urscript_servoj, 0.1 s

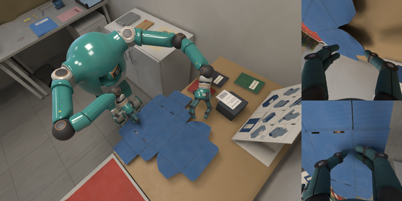R joints 110 54 -84 133 -126 87 107, 459 -74 815, 50 1 -87, -87 -1 -50, 18, tips 0 -19 145, 12 16 146, -12 17 146. L joints 92 63 -55 70 -66 50 81, 720 173 887, 41 -66 -63, 52 74 -43, 60, tips 0 39 145, 12 -38 146, -12 -38 146. Torso joints 369. Base. Camera 909 -209 1678, -48 28 -83, 67 73 -14
servoj([1.9192, 0.9421, -1.4746, 2.3253, -2.1958, 1.5253, 1.8596]) # right
rq_move(218) # right
set_thumb([0.000, -0.019, 0.145]) # right
set_index([0.012, 0.016, 0.146]) # right
set_middle([-0.012, 0.017, 0.146]) # right
servoj([1.6042, 1.0966, -0.9635, 1.2152, -1.1510, 0.8762, 1.4072]) # left
rq_move(133) # left
set_thumb([0.000, 0.039, 0.145]) # left
set_index([0.012, -0.038, 0.146]) # left
set_middle([-0.012, -0.038, 0.146]) # left
set_torso([0.369])
set_base([0.000, 0.000, 0.0000])

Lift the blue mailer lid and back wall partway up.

servoj([1.9180, 0.9441, -1.4747, 2.3235, -2.1938, 1.5208, 1.8552]) # right
rq_move(214) # right
set_index([0.012, 0.018, 0.147]) # right
set_middle([-0.012, 0.018, 0.147]) # right
servoj([1.4763, 1.0817, -0.8906, 1.2222, -1.0285, 0.7591, 1.4774]) # left
rq_move(128) # left
set_thumb([0.000, 0.040, 0.145]) # left
set_index([0.012, -0.039, 0.146]) # left
set_middle([-0.012, -0.039, 0.146]) # left
